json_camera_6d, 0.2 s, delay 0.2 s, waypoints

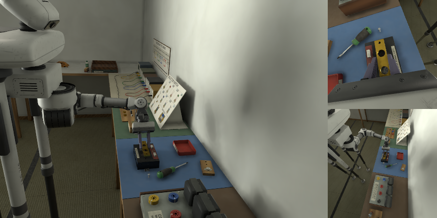R -95 187 1229, 10 95 -30, -97 4 -22, 29. Base. Camera 709, 7 -93 -37
{"arm": {"position": [-0.095, 0.187, 1.229], "rotation": [0.202, -0.314, -0.928, -0.974, 0.037, -0.224], "gripper": 0.029}, "base": [0.000, 0.000, 0.000]}

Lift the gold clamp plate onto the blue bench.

{"arm": {"position": [-0.024, 0.171, 1.256], "rotation": [0.215, -0.307, -0.927, -0.971, 0.035, -0.236], "gripper": 0.000}, "base": [0.000, 0.000, 0.000]}
